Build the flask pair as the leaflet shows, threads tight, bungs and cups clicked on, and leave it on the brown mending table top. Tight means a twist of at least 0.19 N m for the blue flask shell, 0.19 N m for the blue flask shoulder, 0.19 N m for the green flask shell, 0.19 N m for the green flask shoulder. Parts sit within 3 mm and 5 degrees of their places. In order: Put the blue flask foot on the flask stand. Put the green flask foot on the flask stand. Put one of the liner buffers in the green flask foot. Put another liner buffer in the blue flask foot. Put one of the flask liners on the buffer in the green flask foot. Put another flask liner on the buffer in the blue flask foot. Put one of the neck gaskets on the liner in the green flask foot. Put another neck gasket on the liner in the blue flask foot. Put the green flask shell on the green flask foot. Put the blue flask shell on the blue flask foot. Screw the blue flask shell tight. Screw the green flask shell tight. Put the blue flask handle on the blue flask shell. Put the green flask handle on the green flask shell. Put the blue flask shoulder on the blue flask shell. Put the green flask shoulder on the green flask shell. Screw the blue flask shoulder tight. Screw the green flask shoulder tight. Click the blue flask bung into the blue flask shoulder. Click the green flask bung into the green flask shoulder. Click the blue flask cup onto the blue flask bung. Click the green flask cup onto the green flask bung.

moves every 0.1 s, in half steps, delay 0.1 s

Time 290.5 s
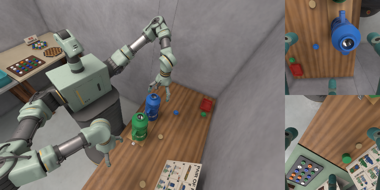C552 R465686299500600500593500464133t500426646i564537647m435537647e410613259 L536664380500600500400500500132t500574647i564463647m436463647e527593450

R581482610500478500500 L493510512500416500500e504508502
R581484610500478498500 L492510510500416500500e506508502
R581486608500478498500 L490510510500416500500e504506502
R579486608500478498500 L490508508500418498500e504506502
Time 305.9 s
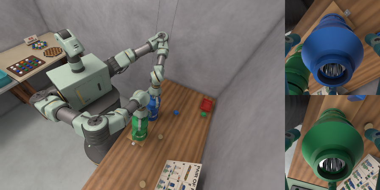C552 R504702349500600500589500454125t500430646i561535647m439535647e460625297 L529702393501600500563500578125t500571646i561465647m438465647e536620459

R496498502500416500500 L496496500500422500500
R496496502500440500500 L496498500500444500500
R496496500500452500500 L496498500500454500500
R496496500500454500500 L498498500500456500500
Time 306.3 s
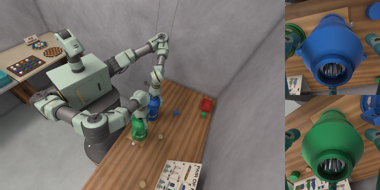C552 R504702349500600500600500508125t500430646i561535647m439535647e460623298 L529701393500600500516500599125t500571646i561465647m438465647e536621459

R496498500500456500500 L498498500500458500500e506538508
R498498500500466500500 L498496500500468500500e506546508
R498498500500480500500 L496498502500480500500
hold
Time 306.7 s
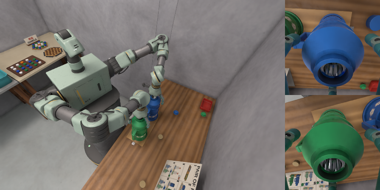C552 R504702349500600500595500532125t500430646i561535647m439535647e460622298 L529702393500600500492500600125t500571646i561465647m438465647e537625460

hold
hold
Rt500502500i499499500m501499500 Lt500498500i499501500m501500500
Rt500510500i492495500m509495500 Lt500490500i492505500m508505500
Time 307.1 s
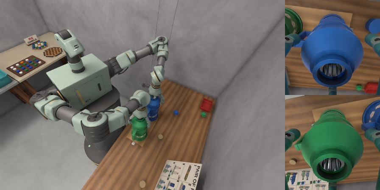C552 R504702349500600500594500535125t500430646i561535647m439535647e460622298 L529702393500600500488500599125t500571646i561465647m438465647e537627460

Rt500512500i490494500m510494500 Lt500488500i490506500m510506500
Ri491495500m509495500 Li491505500m510506500
Rt500501501i496498500m500501500 Lt500501501i496502500m504502500
R496500500t500503502i489494501m512493501 L498498500t500497501i489506500m511506500
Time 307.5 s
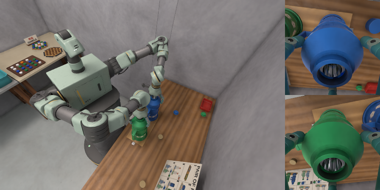C552 R504702349500600500594500535108t500439646i554531647m446531646e460622298 L529702393500600501488499599107t500562646i553469647m446469647e537627460

R496504500t500517501i472484498m529483498 L498502500t500482501i472516498m527516498
R496506500t500531497i458476491m544474490 L498504500t500468497i457524490m542524491
R496508500t500533496i457476489m544475489 L496508500t500467496i456524489m543524490
Rt500532496
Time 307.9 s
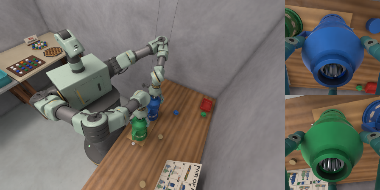C552 R504702349500600500594500535104t500439647i552529647m448530647e460622298 L529702393500600501488499599104t500561647i552471647m448471647e537627460

Lt500469497i458524490
Rt500530497i459477491m542475490 Lt500471497i460523491m540523491
Rt500528498i461478492m540476491 L498504502t500474498i464521493m537521493
R496508500t500526498i463479493m538477492 L498506502t500476499i467519495m534519495
R496510500t500524498i465480494m536478493 L498508502500502500500t500479499i469518495m531518496
R496510500500526500500t500523499i466481495m535479494 L498508502500526500500t500480500i471517497m530517497
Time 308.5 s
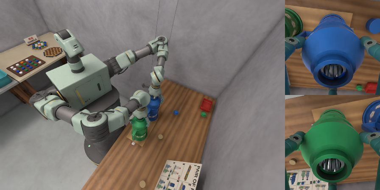C552 R504702349500600500594500535104t500440647i551529647m448530647e460622298 L529702393500600501488500599104t500561647i551471646m448471647e537627460

R496508500500560500500t500523499i467482495m533480495 L498508502500558500500m529516497
R496506498500594500500i468482495 L498506502500588500500i472516497
R496506498500610500500t500522499 L498506502500604500500
R496506500500614500500m532480495 L498506502500610500500t500478500i471517497m530517497
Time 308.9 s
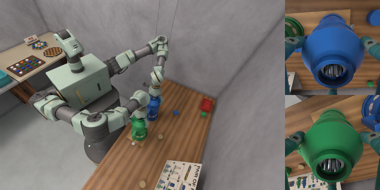C552 R504702349500600500599500511104t500439647i552529647m448530647e460623298 L529702393500600500512500599104t500562647i552471647m448471647e537626460

R494506500500616500500 L498504502500612500500
R494506500500616500500 L498504502500612500500i470518496
R494506500500616500500 L498506502500612500500
R496506500500616500500 L498506502500612500500t500477499i469518496m531518496
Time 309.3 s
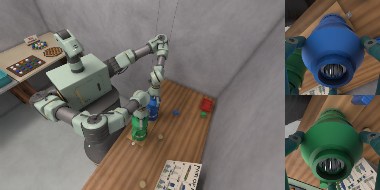C552 R504702349500600500586500449104t500439647i552529647m448529647e460624297 L529702393500600500568500574104t500562647i552472647m448471647e537624460

R496506500500616500500 L498504502500612500500
R496506502500618500500 L498504502500610500500
R496506502500616500500 L498504500500610500500
R496506502500616500500 L498506500500610500500
